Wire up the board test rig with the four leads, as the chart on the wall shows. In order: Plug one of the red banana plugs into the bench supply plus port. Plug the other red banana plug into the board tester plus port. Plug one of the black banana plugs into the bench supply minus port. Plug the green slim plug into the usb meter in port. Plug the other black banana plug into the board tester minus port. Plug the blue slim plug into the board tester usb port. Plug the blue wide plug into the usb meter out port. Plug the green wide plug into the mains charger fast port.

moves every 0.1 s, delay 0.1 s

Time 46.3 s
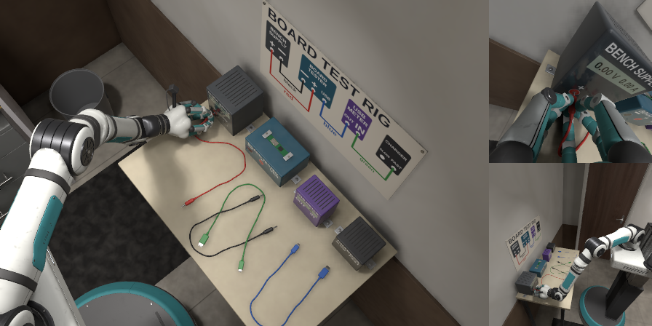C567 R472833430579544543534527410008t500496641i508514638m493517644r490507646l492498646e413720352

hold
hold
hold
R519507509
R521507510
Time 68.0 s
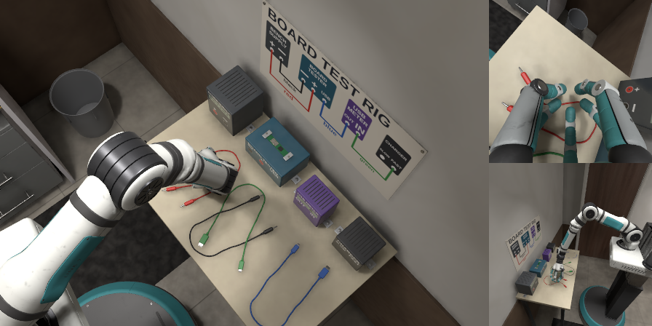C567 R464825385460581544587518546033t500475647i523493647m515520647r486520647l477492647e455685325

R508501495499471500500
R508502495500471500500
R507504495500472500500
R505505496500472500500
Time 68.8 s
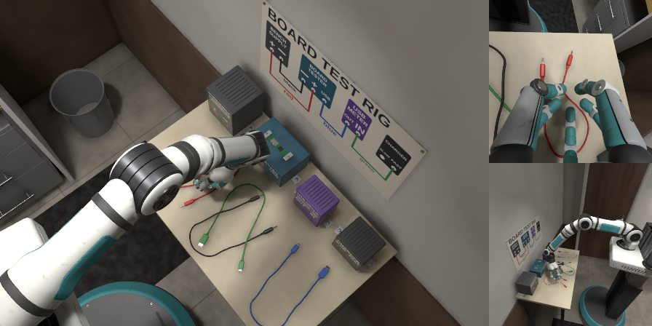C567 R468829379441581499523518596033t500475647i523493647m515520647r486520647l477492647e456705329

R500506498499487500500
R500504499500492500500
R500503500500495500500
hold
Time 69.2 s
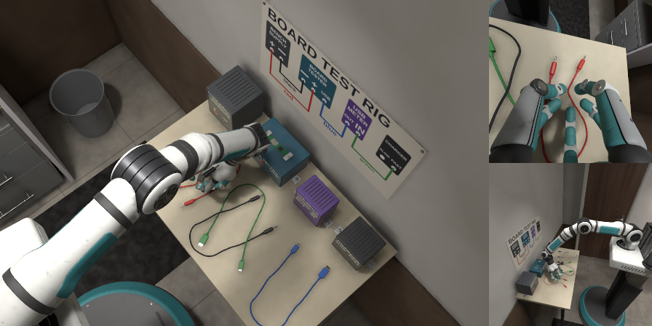C567 R468831378442581490509518598033t500475647i523493647m515520647r486520647l477492647e455709331

hold
hold
R490500500
R481500498
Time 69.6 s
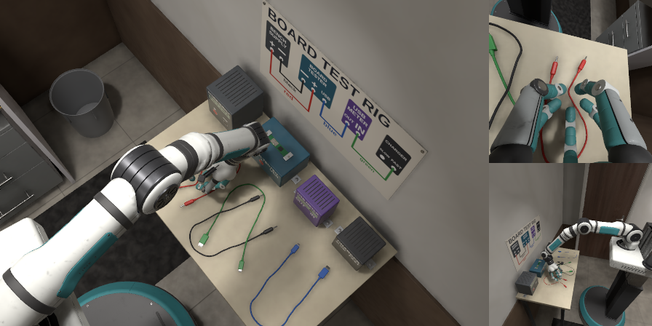C567 R468831378442581490509518598033t500475647i523493647m515520647r485520647l477492647e455709331

R478501497
R480501497
R485501498
R491501500
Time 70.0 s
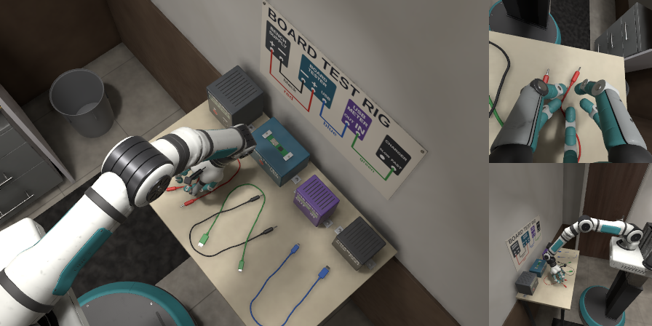C567 R458831376442581490509518598033t500475647i523493647m515520647r486520647l477492647e452702333

R496501500
R498501501
hold
hold
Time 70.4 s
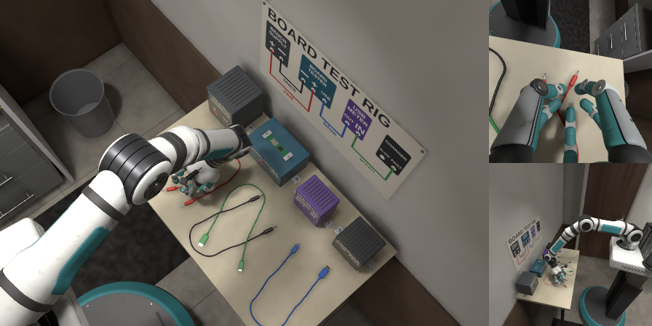C567 R457831376442581490509518598033t500475647i523493647m515520647r486520647l477492647e452702333

hold
R492502499
R483505498
R476508498500499500500
R476510498
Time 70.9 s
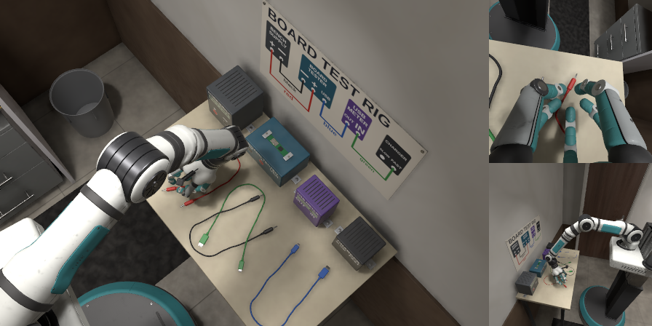C567 R452832375442581490509518598033t500475647i523493647m515520647r485520647l477492647e449700334

R482511498
R489510499
R495509500
R499507501t500502500i498500500m499498500r501498500l502501500
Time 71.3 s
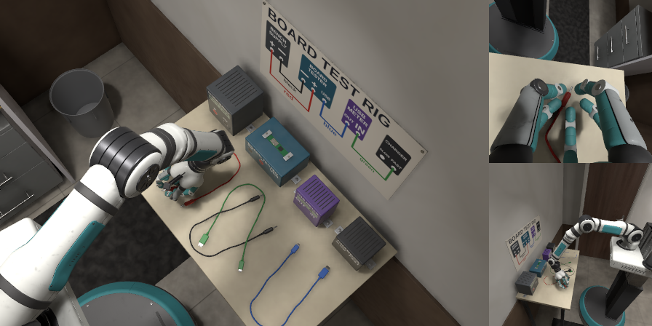C567 R445836374442581490508518598033t500475647i523493647m515520647r486520647l477492647e448701336

Rt500506500i495502500m497496500r503495500l505502500
R500503501t500509500i492503500m495493500r505493500l508503500
R500504501t500505500i495502500m496496500r503496500l505502500
R500504501t500506500i494502500m496495500r499500500l500501500
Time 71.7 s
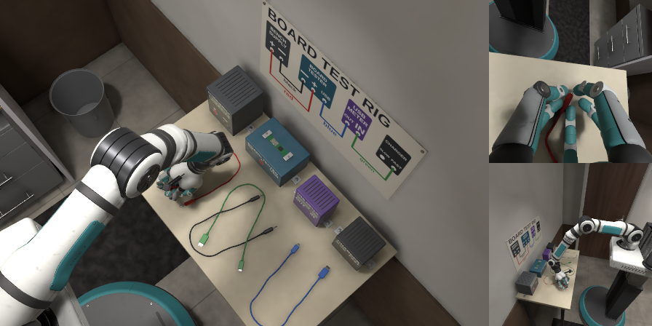C567 R445838374442581490508518598021t500482647i518494647m511515647r490516647l482493647e448703336

Rt500502500i498501499m498498499r501497499l502503499
Rt500504497i494502496m496495496r503493496l506504496
Rt500504496i493502495m496494495r504491495l508505495
Rr503492496
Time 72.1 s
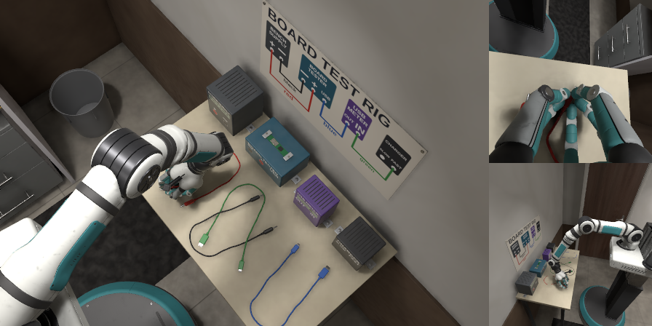C567 R445838374442581490508518598012t500487645i513496645m507511645r493515646l485493646e448703336

Rt500502499l506505497
Rt500500501i499500500m500499500r500495499l503505499
Rt500501500i497501499m498498499r501493497l505505497
R500499501
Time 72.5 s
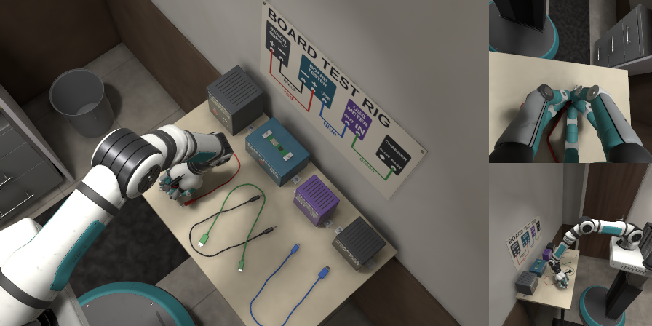C567 R445838374442581490508518598010t500488644i511496644m507509644r494514645l487492645e448703336

R500497501
R500495501
hold
hold
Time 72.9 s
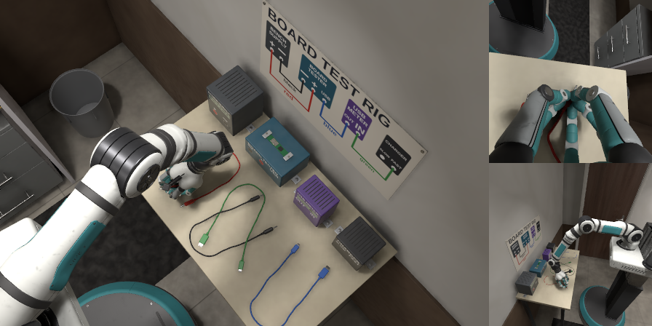C567 R445837374442581490508518598010t500488645i511496644m506509644r494514645l487492645e448702336

R504495508500512501500
R508489515500524501500
R510486517500528501500
R508487517500528501500
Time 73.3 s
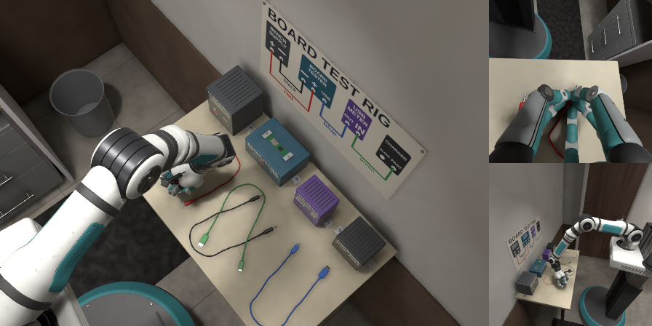C567 R447833378441580503530518594010t500488644i511496644m506509644r494514645l487492645e450697333

R508487518500528501500
R508487518501529501500
R508487517501529501500
R507487517501528502500
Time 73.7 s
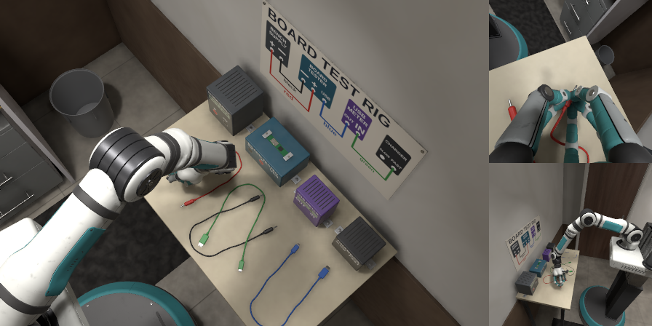C567 R451827386446579529566519573010t500488644i511496644m506509644r494514645l487492645e451689330

R507487518501528501500
R507487518501528501500
R506487518501528501500
R506487518501528501500
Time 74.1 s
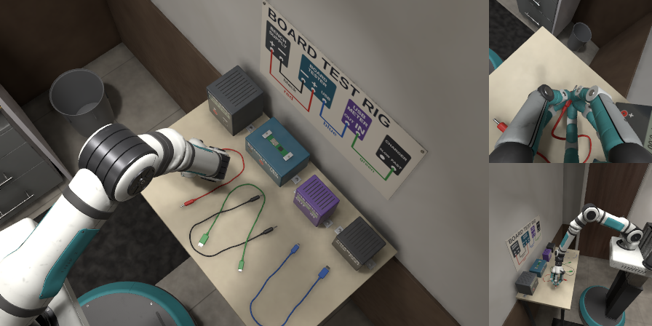C567 R454821394461578549590520539010t500488644i511496644m506509644r494514645l487492645e448681328

R506487518502528500500
R506487519502528500500
R506487519501528500500
R506487520501528500500
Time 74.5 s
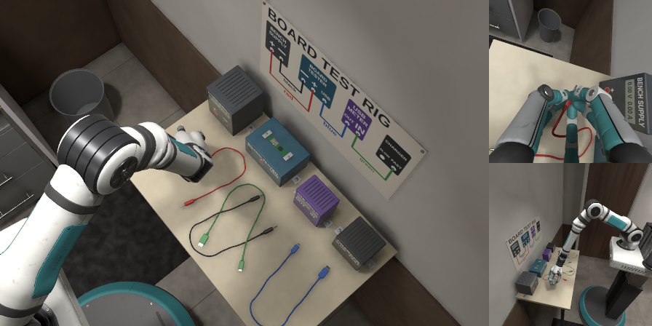C567 R457815402485577563598520499010t500488644i511496644m506509644r494514645l487492645e441674330

R505488518501526500500
R505490517501524500500
R505490516502522499500
R505491515501520499500
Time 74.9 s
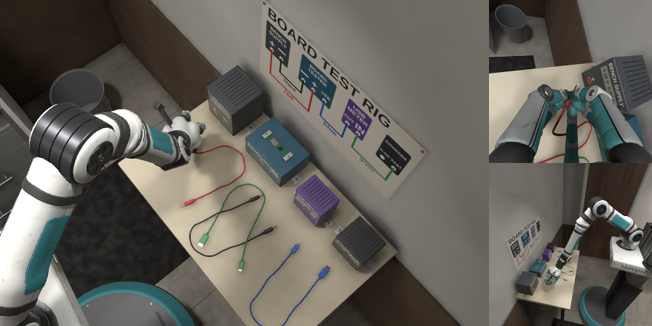C567 R460809409509576565591520464010t500488644i511496644m506509644r494514645l487492645e432670332

R505492514501519500500
R504492514501519500500
R504493513501518499500
R504493513501517499500
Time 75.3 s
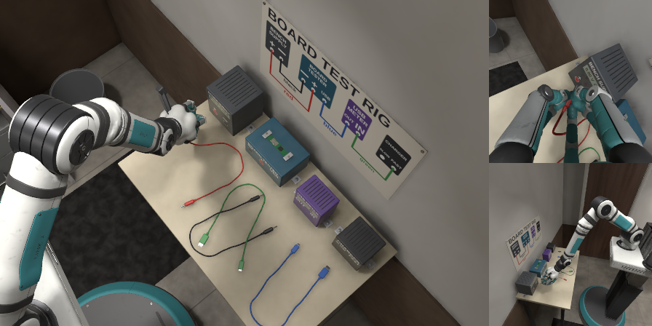C567 R462805415527575561577520440010t500488644i511496644m506509644r494514645l487492645e425669335

R504493513501516500500
R504493512500516500500
R505494512500516499500
R509496516500516499500
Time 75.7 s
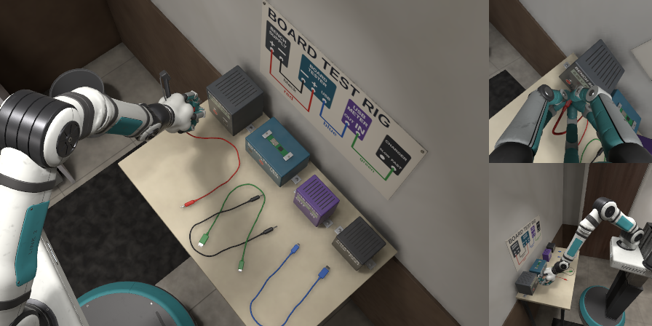C567 R464802419541574553561521424010t500488644i511496644m506509644r494514645l487492645e420670337

R513497520501516499500
R515499521501513500500
R517502519500508500500
R517505516
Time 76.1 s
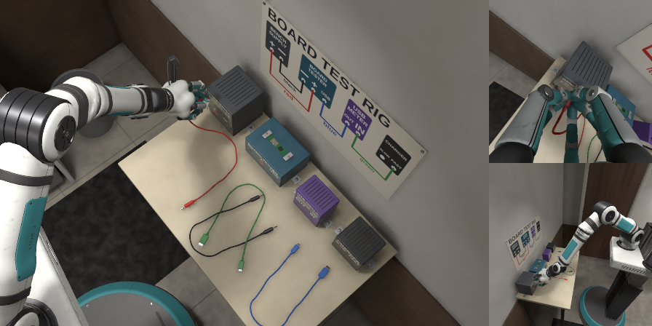C567 R470800427552573545545521413010t500488644i511496644m506509644r494514645l487492645e420676341

R513505512
R508503508
R504502504
hold
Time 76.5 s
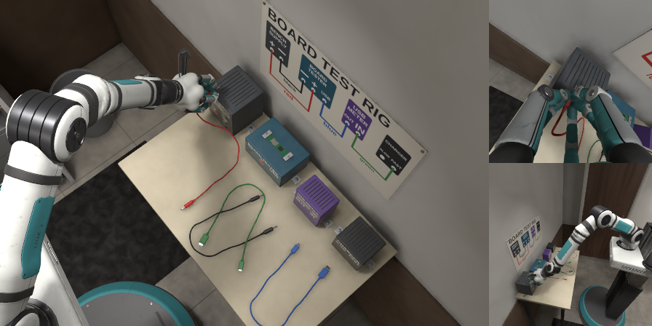C567 R475802431553573544544521412010t500488644i511496644m506509644r494514645l487492645e421679342

hold
R500501502
hold
R500505502
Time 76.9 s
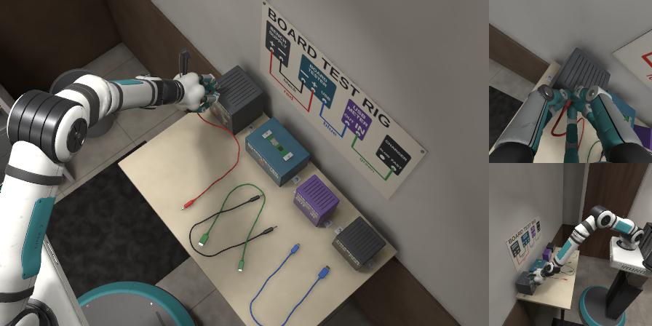C567 R475802431553573544544521413010t500488644i511496644m506509644r494514645l487492645e421679342

R500509501501500499500
R500510501503500496500
R499508500505500493500
R499507500507500491500i499501499m500499499r501494498l504505498
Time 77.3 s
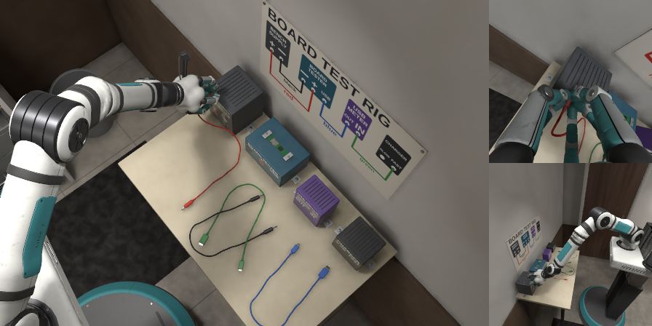C567 R475804431555569546544522413010t500488644i511496644m506509644r494514645l487492645e421682344

R499507500509500489500t500497501i503499501m502502501r498497500l500503500
R499508500510500488500t500494502i507498502m504506503r495501501l496502501
R499509500510500489500t500494502i507498503m504506503r495502502l495502502
R499510501508500490500i506498503r494501501l495503501
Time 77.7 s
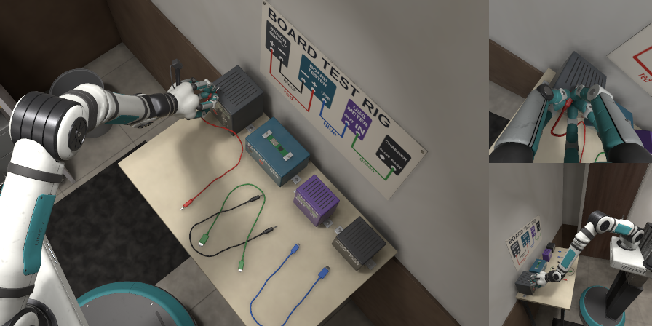C567 R475805431564555553548526416014t500485645i513496644m509511645r494514646l486492646e419686346

R499508501507500491500i504499502r495500501l495503501
R499505501505500494500r498500500l498501500
Rt500499500i500500499l500499500
Ri499500499r501500500l501499500
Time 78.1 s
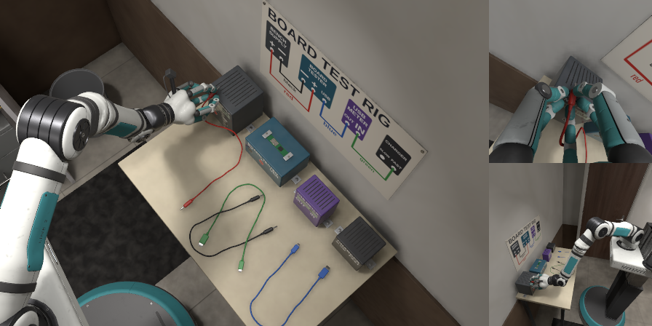C567 R474807431570540559551528419022t500482647i519494647m512515647r488515647l481495647e418693348

Rm499501500
Ri499500500
Rl501500500
Rt500503500i496501500m497497500r503497500l504501500
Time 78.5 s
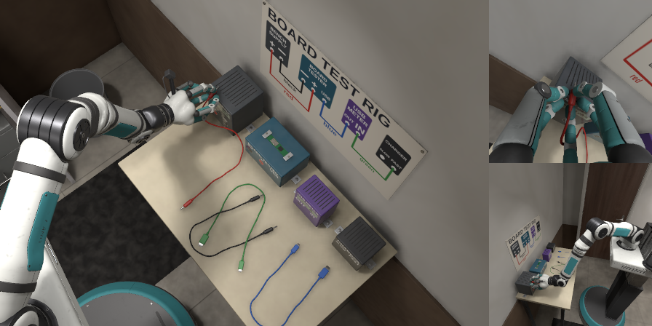C567 R474807431570540559551529419022t500481646i519494647m512515647r489515647l482494647e418693348

Rt500504500i495502500m496496500r503496500l505502500
Rt500505500i500500499r503495500l505502500
Rt500505499i501500499m496496499r503496499l504502499
Rt500507497i489504495m493492495r506492495l510503495
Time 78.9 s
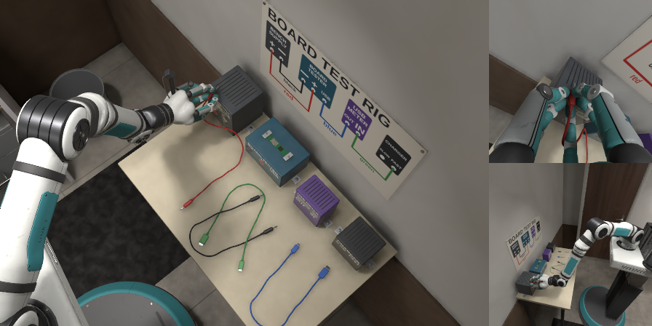C567 R474807431570540559551529419016t500483647i517494647m510512647r491512647l486496647e418693348

Rt500513492i480507490m488486489r511485489l517505489
Rt500517490i476508486m485482485r514482485l521507486
hold
hold
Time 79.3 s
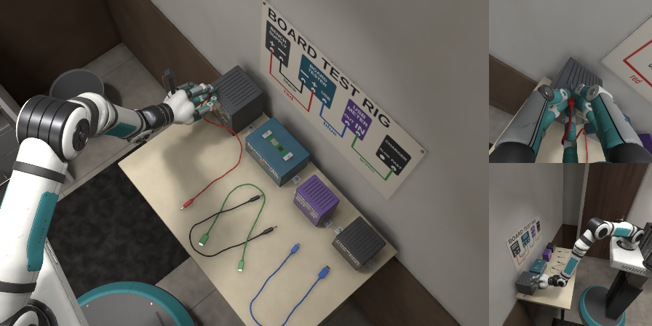C567 R474807431570540559552529419007t500487646i514495646m508508645r494508645l491497645e418693348

Rr512484487l518506487
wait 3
R501503500
R500501498
R497499496
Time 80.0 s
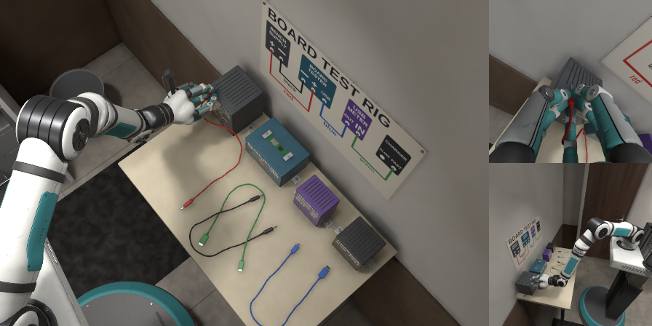C567 R474807430570540559552528419007t500487646i514495646m507508645r494508645l491497645e418692348

R492499493
R486500490t500509495i484505491m491489491r508489492l512504492
R484508488
R484519488500500499500
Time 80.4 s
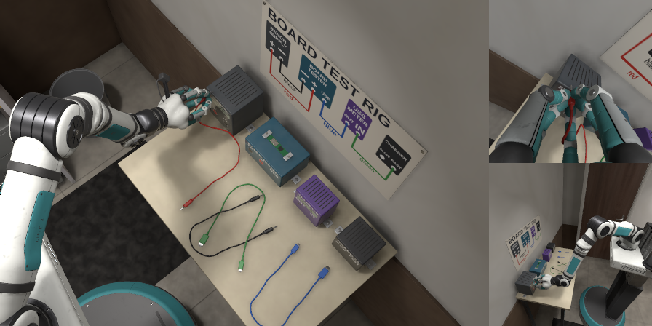C567 R470806427570540559551528419007t500487646i514495646m507508646r494508645l491497645e416690348

R488530491501500498500
R494537496502500498500
R499540500502500498500
R500540501502500498500
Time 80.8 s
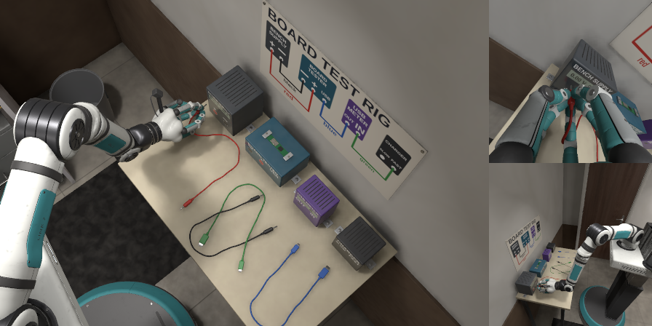C567 R465821423571537559552529420007t500487646i514495646m507508646r494508645l491497645e414704352

R501533502501500498500
R503522504501500499500t500511494i483506490m490488491r509488491l514505491
R504513504t500510494m491489491r508489492l513504492
R504508504500500500500
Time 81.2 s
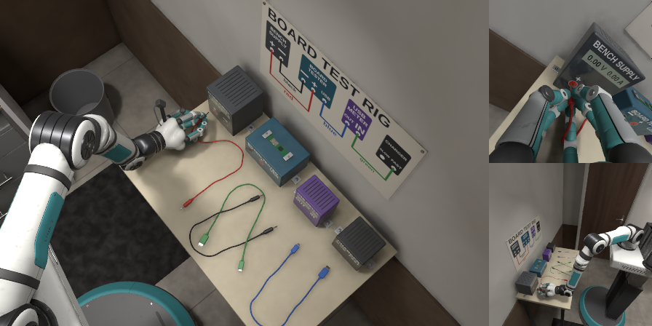C567 R466831424572534560552529420007t500487646i514495646m507508646r494508645l491497645e414714352

R503504504
R502502502
R501501502
hold
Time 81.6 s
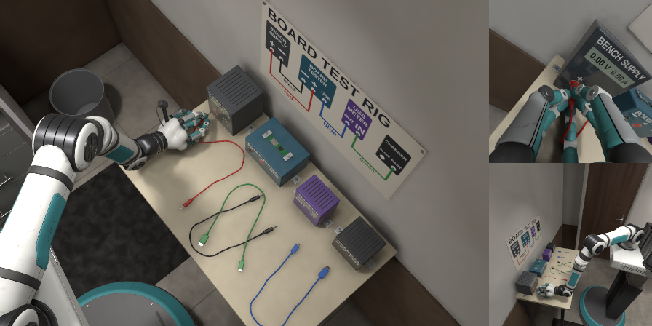C567 R467832425572534560552529420007t500487646i514495646m507508646r494508645l490497645e414716352

hold
R501502501
R501503501501504498500
R502504502502508497500
R501504503502509496500
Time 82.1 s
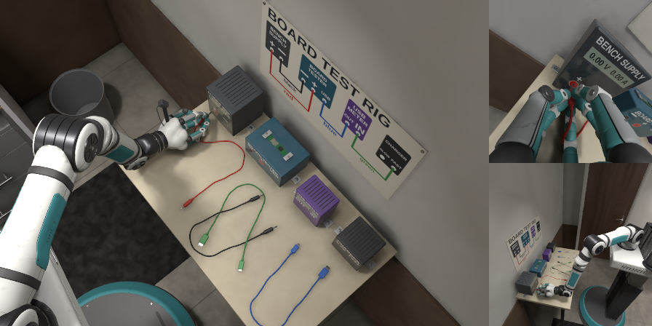C567 R468833425575532557550529418007t500487646i514495646m507508646r494508645l490497645e413719353

R502504503502509496500
R503503503
R503502504501502499500
R504502504
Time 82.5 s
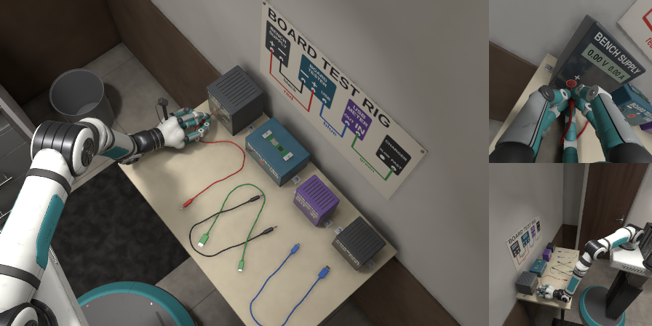C567 R469833425582528550543529414007t500487646i514495646m507508646r494508645l490497645e411724353

R503502504
R504501504
R504501505
R504501504
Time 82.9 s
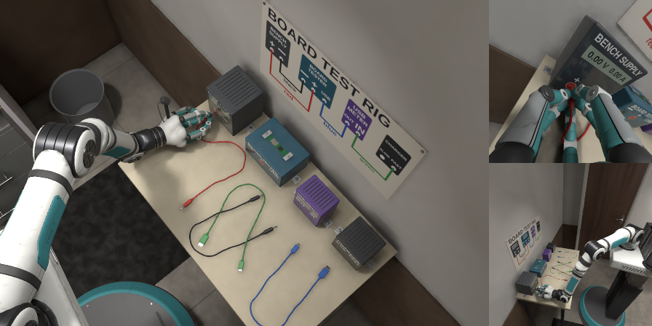C567 R470833426582527550542530414007t500487646i514495646m507509646r494508645l490497645e411725352

Rt500511493i482506488m489487489r510487490l515505490
Rt500513492i480507487m488485488r511485488l517506488
Rt500514491i478507485m487483486r512484486l519506487
Rt500517489i474508482m485480482r514481483l522507483
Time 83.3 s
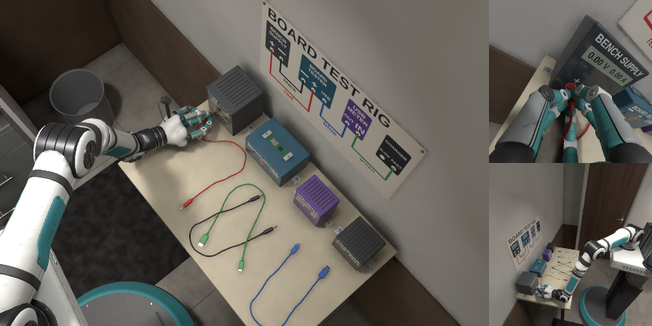C567 R470833427582527550542530414007t500488645i513496646m507509645r494508645l491497645e411725352

R504501505t500523484i467511473m480474474r519474474l530510475
R506501507t500523483i466511471m480473472r519474473l531510473
R508502508t500523483i466511471
R508502507
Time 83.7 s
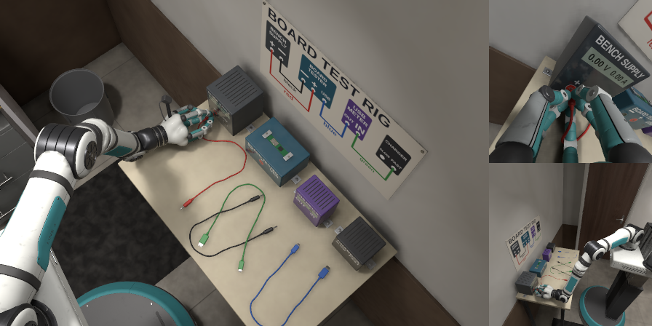C567 R471833428582527550542530414005t500489645i513496646m507509645r494508645l491498644e412726352

R510502508
R511502509
R512502510
R511502509
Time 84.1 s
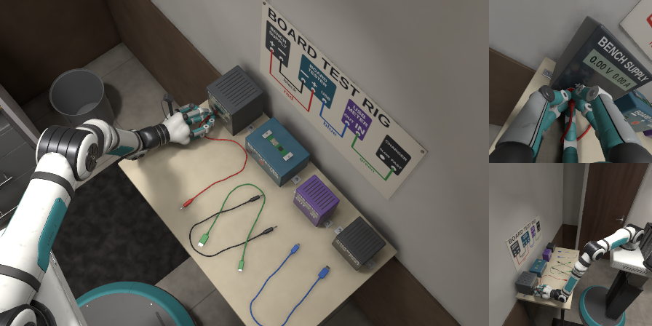C567 R472834429582527550543530414005t500489645i513497645m506509645r494508645l491498644e412727352

hold
R511502509
hold
hold
R508501506
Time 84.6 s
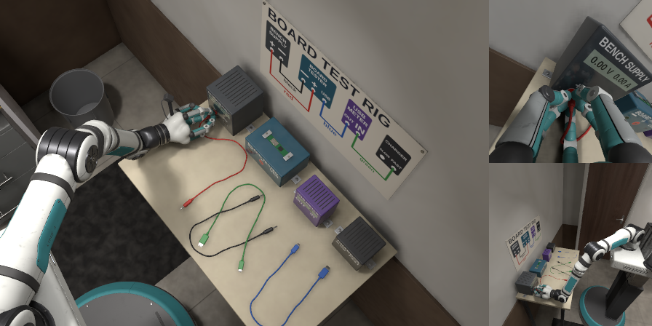C567 R472834429582526550543530415005t500489644i513497645m506509645r494508645l491498644e412728352

R505501503
R502500501
R500500499
hold
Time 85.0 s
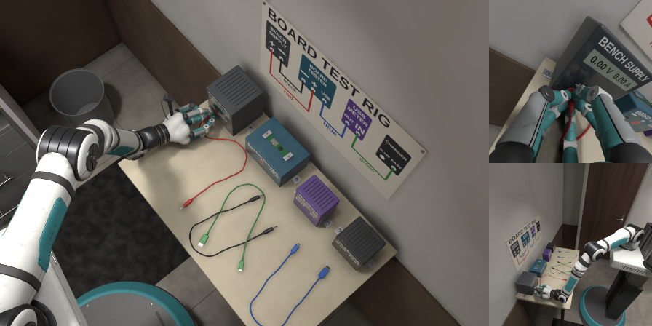C567 R472833429582527550543530415005t500489645i513497645m506509645r494508645l491497644e412727352

R501501499
hold
hold
R502501501t500520486i469509476m482476476r518477477l527509477
R502501501499500501500t500508494i483505489m491488489r509489490l513504490
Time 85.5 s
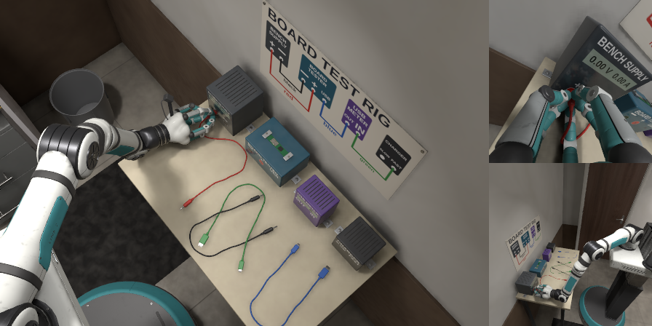C567 R472833429582527550543530415005t500489645i513497645m506509645r494508645l491497644e412726352

R501500500499499502500t500494500i502499499m503504499r497505500l494498500
R499499498498498504500t500489502i509497501m507510502r493510502l488496502
R494497495496497506500t500489502i510497501m508511502r493511502l487496502
R491494492494495508500m506508502r494510502l489496502
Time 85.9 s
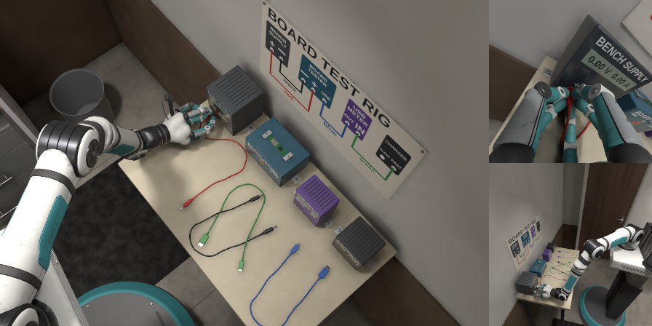C567 R471832427579533552543529415024t500479646i519494646m511516646r488515646l481494646e413721352

R489489491493494510500t500498500i503499501m502503501r496507501l496499501
R487485489492495510500t500501500r498503501l500500501
R486483489493495509500i499500500m500499500r501499500
R486485490494496508500r502497500
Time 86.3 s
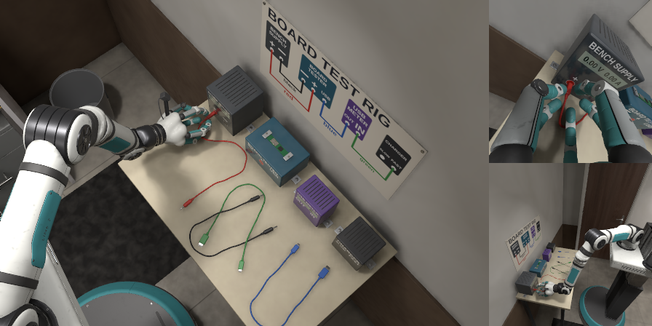C567 R465826422569549554547527416032t500477647i522493647m514519647r485521647l477493647e414702351

R491490493496497505500
R495496497498498502500
R498500499499500501500
hold
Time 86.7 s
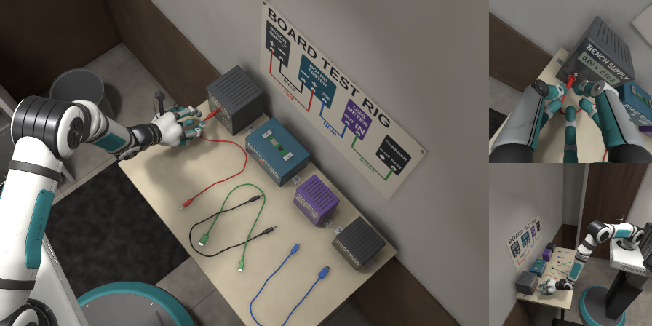C567 R462823420565554554548526416030t500477647i522493647m514519647r487519647l478493647e414696350

hold
hold
R503501494499490501500t500496500i503499500m502502500r498503500l497499500
R505501487498479501500t500495500i504499500m502503500r497504500l496499500
R507501483498476502500i504499500m502503500
